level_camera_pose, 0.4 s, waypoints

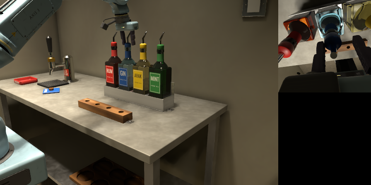R -66 72 1071, 10 99 10, 75 -1 -66, 46. Base. Camera 343, 0 28 96, 100 1 0
R484518518510599510575499434046 B500500500

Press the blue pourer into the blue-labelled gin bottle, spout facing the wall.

R474514509
